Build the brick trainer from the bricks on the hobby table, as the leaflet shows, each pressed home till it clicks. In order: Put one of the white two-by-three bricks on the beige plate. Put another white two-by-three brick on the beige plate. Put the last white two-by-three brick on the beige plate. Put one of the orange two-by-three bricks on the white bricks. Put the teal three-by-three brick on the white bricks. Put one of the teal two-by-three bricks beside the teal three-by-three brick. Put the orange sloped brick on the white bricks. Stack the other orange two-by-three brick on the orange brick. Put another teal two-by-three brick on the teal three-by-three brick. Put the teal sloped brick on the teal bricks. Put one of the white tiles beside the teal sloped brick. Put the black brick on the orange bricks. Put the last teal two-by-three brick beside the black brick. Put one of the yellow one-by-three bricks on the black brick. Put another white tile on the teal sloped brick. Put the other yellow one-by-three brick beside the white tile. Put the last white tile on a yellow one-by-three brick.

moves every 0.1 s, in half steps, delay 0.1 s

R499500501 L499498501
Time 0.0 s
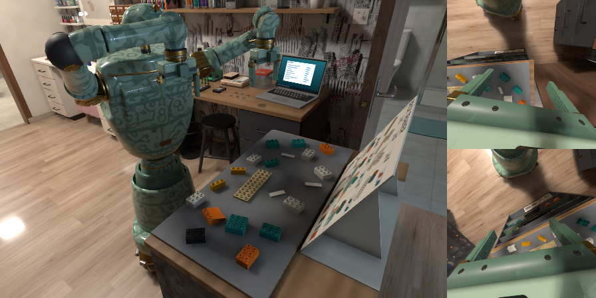C531 R462578463501600500581500559110e397531430 L536580507501600499580500560110e540547576

B501499501
B503497503
B505494505
B508491508
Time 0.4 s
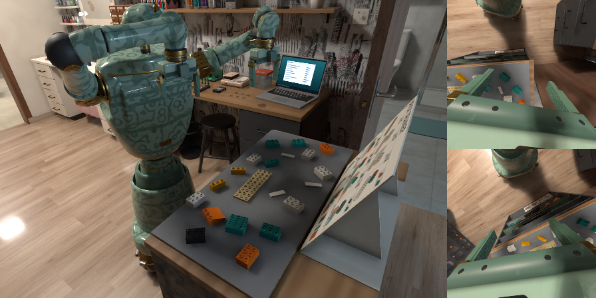C531 R463578461501600500580500560110e398531429 L536580507501600499580500560110e540547576

B512489511
B514486513
B516483515
B519481518
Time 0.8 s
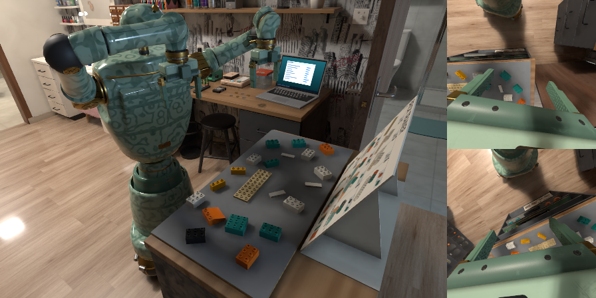C531 R464578456501600500578500563110e401531421 L536580504501600499578500563110e538547573

B522479520
B523477521
B524476522
B525475524
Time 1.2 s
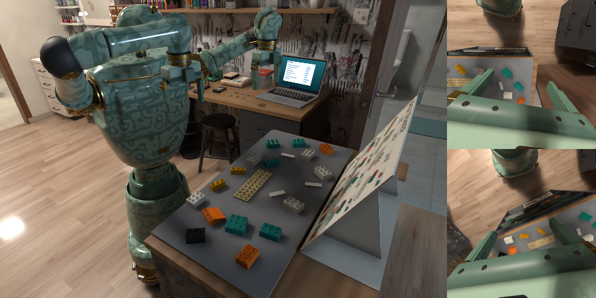C531 R468578447501600500574500567110e407531408 L537580499501600499574500568110e534547568

B526474525
B526474524
R500498500 L500500500 B527474524
B526474524
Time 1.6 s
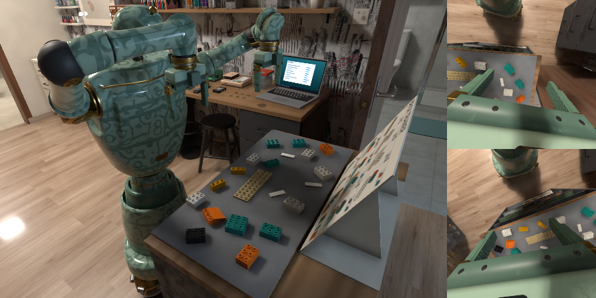C531 R473578436501600500569499572110e415531393 L538580493501600499569500573110e530547562

B525474524
B524476523
B523477521
B522478520
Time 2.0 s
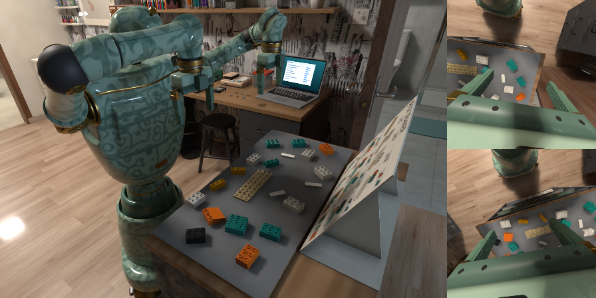C531 R478578427501600500564500577110e423531380 L539580488501600499564500577110e527547556

B520480518
B517483516
B515485514
B512488512
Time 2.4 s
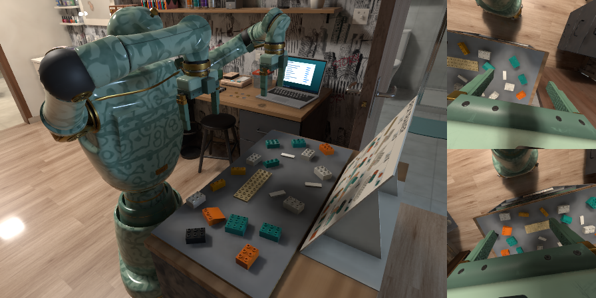C531 R483578420501600500560500580110e430531371 L540580484501600499560500580110e525547551

B509491509
B506493506
B504496503
hold
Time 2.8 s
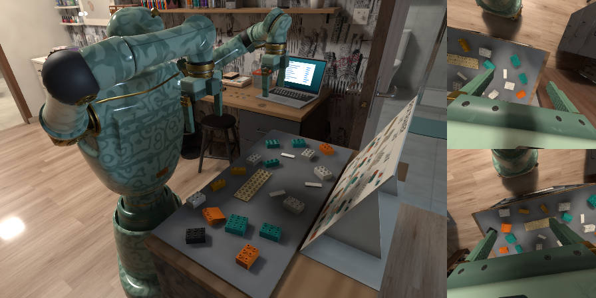C531 R484578418501600500559499581110e433531367 L541580482501600500558500581110e524547549

hold
hold
hold
hold
hold
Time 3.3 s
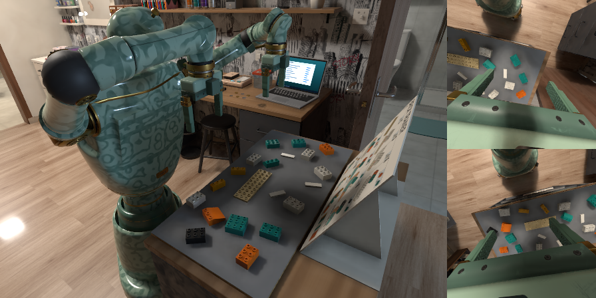C531 R485578417501600500559500581110e433531367 L541580482501600499558500581110e524547549

R516514517500500500460 L521506484500500500460
R535530535500502500460 L544514465500502500460
R557548549500502500464 L567528448500502500468
R567558558500504500500 L580538438
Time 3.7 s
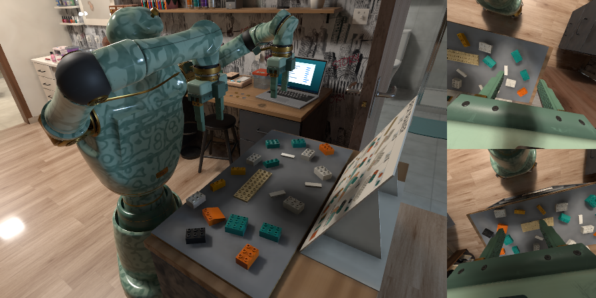C531 R491584424500600500559500580068e440533372 L549583476500600500559500581066e528547542

R570566563500504500500 L583548435499502498500
R571570565499504498500 L581556435499504498500
R568572564501504497500 L574568441499504498500
R567574562501506497500 L568580446
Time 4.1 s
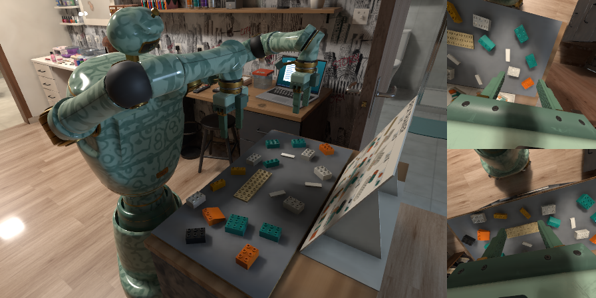C531 R508600438500600500562500578066e454542386 L567597462499600500561500579066e534553526

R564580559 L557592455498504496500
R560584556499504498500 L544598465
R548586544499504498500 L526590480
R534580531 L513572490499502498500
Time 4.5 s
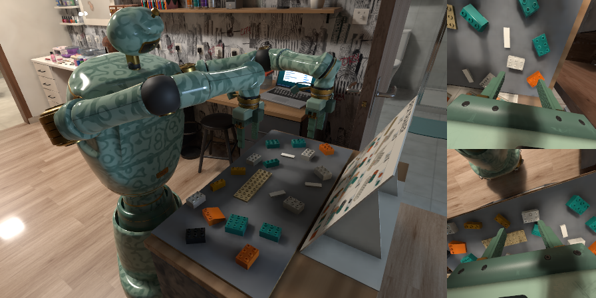C531 R518615447499600499564501576066e464554401 L575614455499600500562500579066e538563517

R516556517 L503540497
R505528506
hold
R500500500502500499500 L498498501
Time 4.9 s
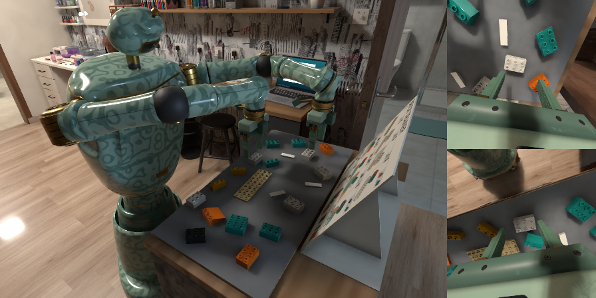C531 R520623450500600499565501576066e466559403 L575619455500600500562500578066e538566517

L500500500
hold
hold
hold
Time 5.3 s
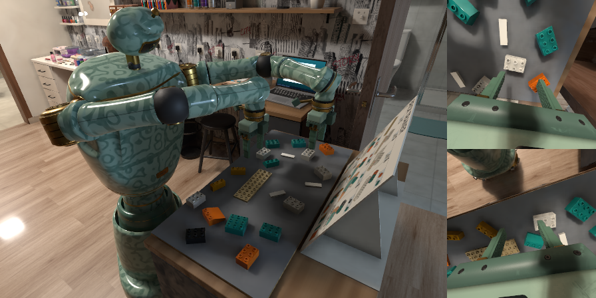C531 R521623450500600500565500576066e466559403 L576619455500600500562500578066e538566517

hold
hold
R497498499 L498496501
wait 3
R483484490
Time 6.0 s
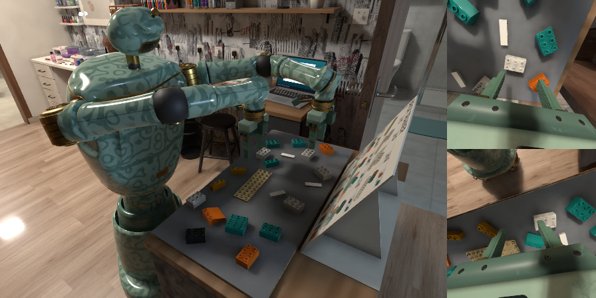C531 R521623449500600500565500576066e466559403 L575619455500600500562500578066e538566517

R464468479 L494498501
R441464461500502500500 L477488502
R422470447 L455480503
R411476439 L428478506500502500500
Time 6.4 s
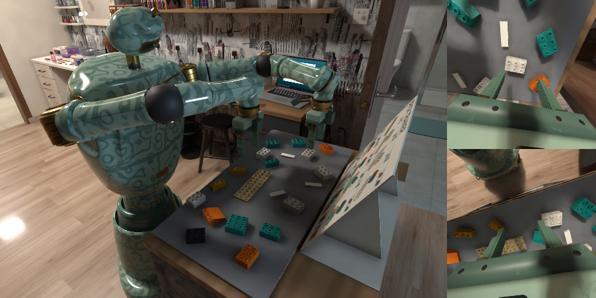C531 R510617442501600500565500576066e460553390 L571617455500600500562500578066e538565519

R406482437e449480406 L405484507
R407488439499502503500e445488411 L393492511501504502500
R407492439e440492415 L390498510
R406494437 L390504510501504502500
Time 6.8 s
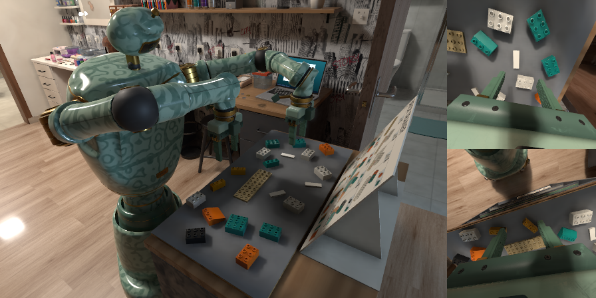C531 R494614431501600500566499575066e449550371 L554615457501600500564499577066e536562528

R406496437499502503500 L393512511501504502500
R406500437 L406526509
R407504439 L426536507500502504500
R407508439501502502500 L456532504
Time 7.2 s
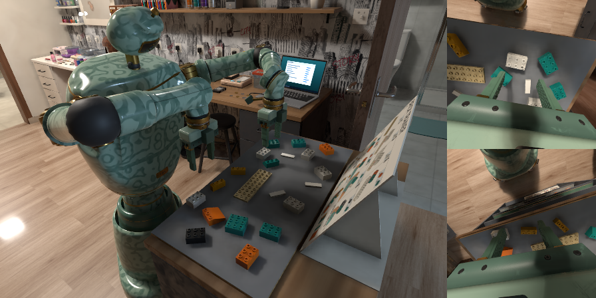C531 R472614416501600500567500575066e433549356 L532620458501600500566500575066e536562530

R412512441 L483520501
R429520453 L496506502500500500500
R448526466
R470518483 L501500502
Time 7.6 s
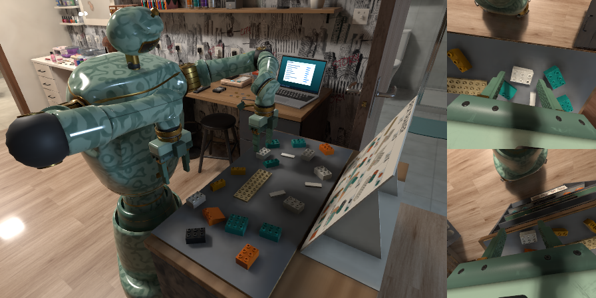C531 R459617407501600501567499574066e418552346 L530623459500600500566500575066e536563531

R489506494 L500500500
hold
hold
L504516498
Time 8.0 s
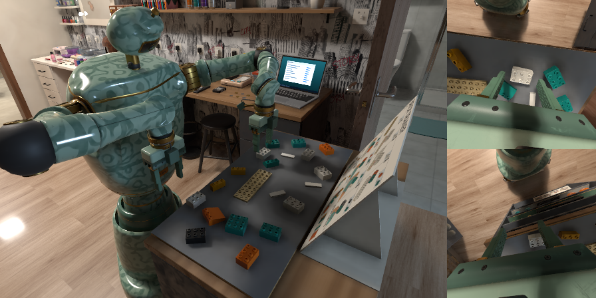C531 R456619405500600500567500574066e417552345 L530623459500600500566500575066e536564530

L505532496
L504538498
L502530499500498500500
L500518500
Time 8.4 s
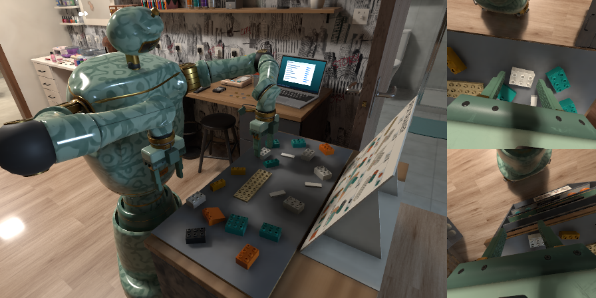C531 R456619405500600500567500574066e417552346 L531630458500600500566500575066e537567529

L498508501500500500500
hold
hold
L500500500500500500460
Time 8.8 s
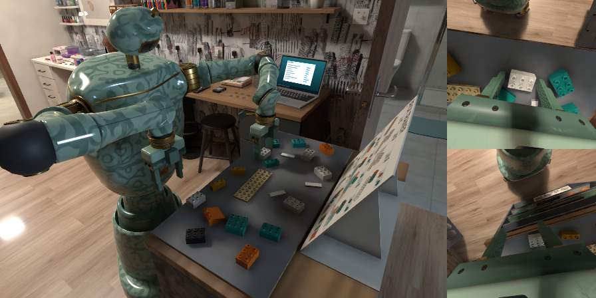C531 R456619405500600500567500574066e417552346 L531631458500600500566500575066e537568529

L500500500500500500460
L498500501500500500460
L498498501500500500490
L498494501500500500490
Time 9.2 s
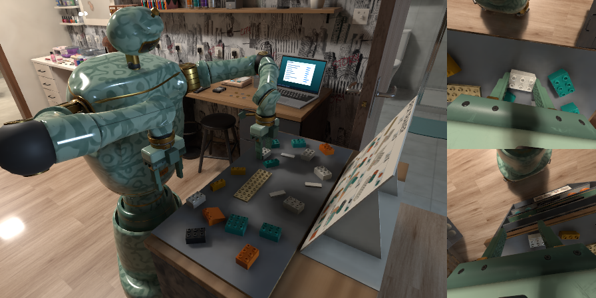C531 R456619405500600500567500574066e417552346 L531631458500600500566500575047e537568529

L498474496500504500490
L496454491500512500500
L491448480500524500500
L486452469500534500500
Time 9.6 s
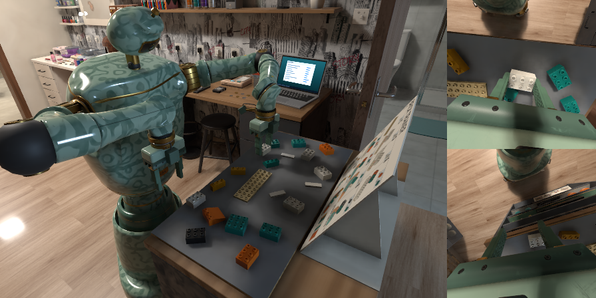C531 R456619405500600500567500574066e417552346 L530623455500600500574500567047e537564528

L483462457500540500500
L481470452500540500500
L479480448500540500500
L478484446500540500500
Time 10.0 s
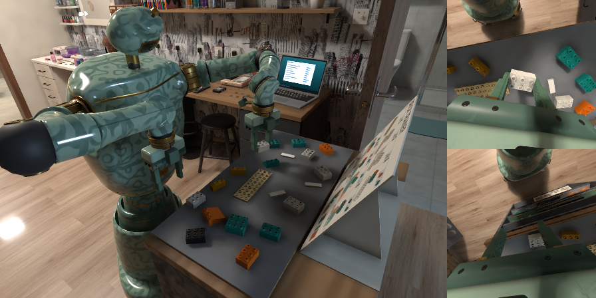C531 R456619405500600500567500574066e417552346 L526617446500600501589500546047e537561517

L476490445498540501500
L476494445497540499500
L477496444497540499500
L477498444500542500500
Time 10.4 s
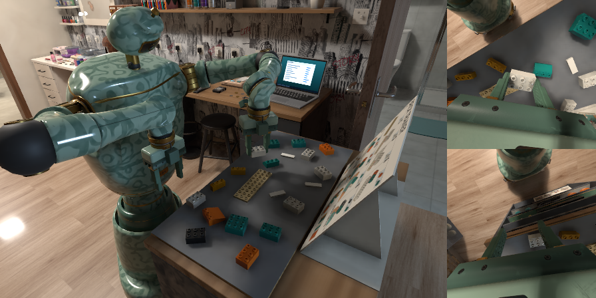C531 R456619405500600500567500574066e417552346 L522616435500600500598500518047e537562505

L477502444500542500500
L477504444498540501500
L476506447497540499500
L476506447497540499500
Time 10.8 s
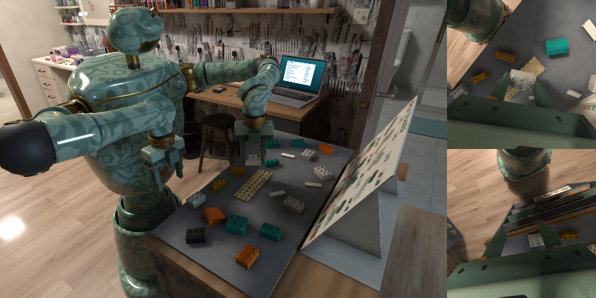C531 R456619405500600500567500574066e417552346 L516617422500600500599500484047e535565493

L476510445499540498500
L477512444500540500500
L478516446498540501500
L479518448498540501500
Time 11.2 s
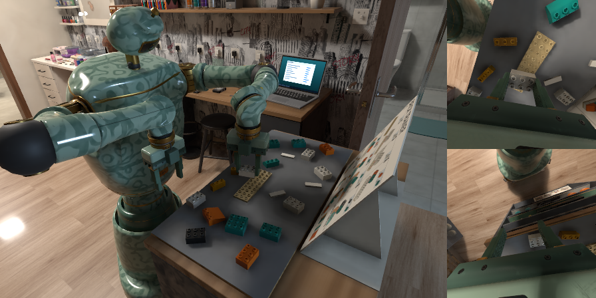C531 R456619405500600500567500574066e417552346 L512619412499600501592501460047e531569481

L479528453497534499500
L481536458497528499500
L489530474497516499500
L496518491
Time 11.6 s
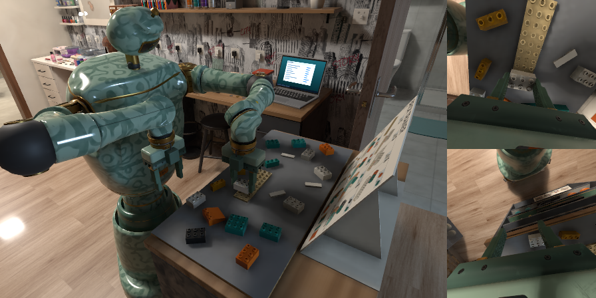C531 R456619405500600500567500574066e417552346 L509626403500600500581500442047e527575473

hold
L499502503
hold
hold
hold
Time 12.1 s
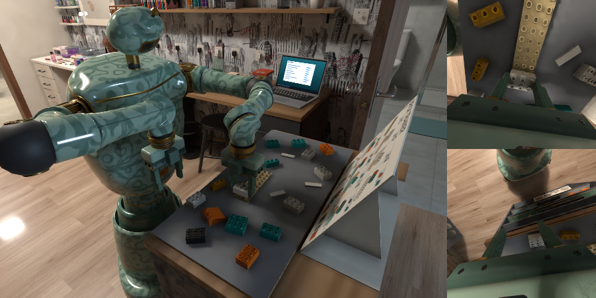C531 R456619405500600500567500574066e417552346 L509627403500600500582500442047e527576473

L500504500502498499500
L501510502504498498500
L499510503
L499506503
L497502503
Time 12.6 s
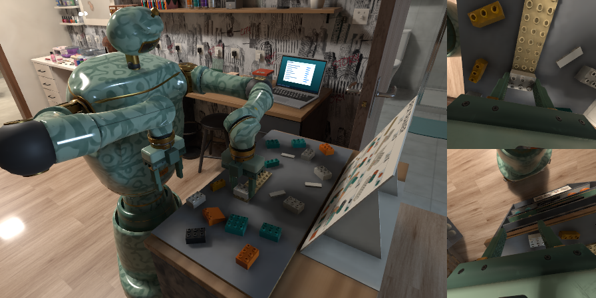C531 R456619405500600500567500574066e417552346 L509628403501600501582500443047e527577472

L496502502
L497502499
L498502496
L501500497
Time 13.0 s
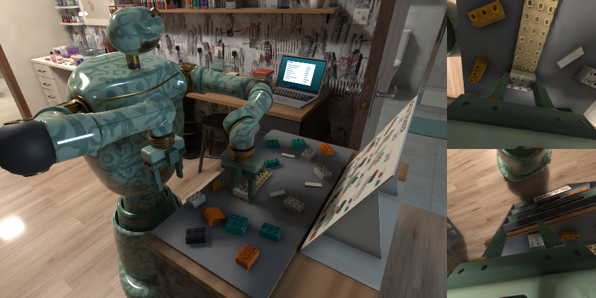C531 R456619405500600500567500574066e417552346 L509629403501600501582500443047e526577472

L504502498
R500500500 L503514501
L501524502
L499524503
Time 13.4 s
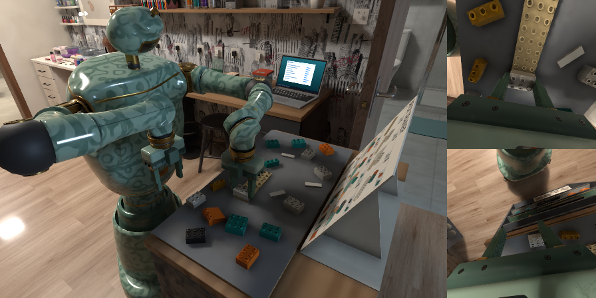C531 R456619405500600500567500574066e417552346 L509629403501600501582500443047e526578472

hold
hold
L499508503
L498500501500500500514
L498498501
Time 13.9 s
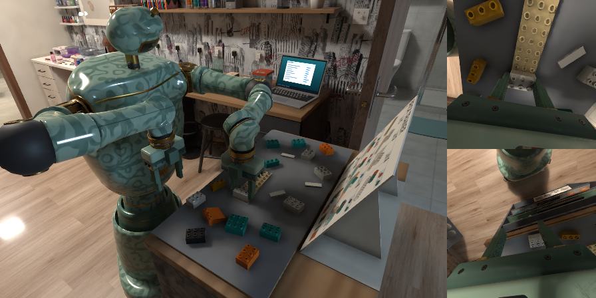C531 R456619405500600500567500574066e417553345 L509630403501600501582500443047e527577472

hold
hold
L500494500
L502476499
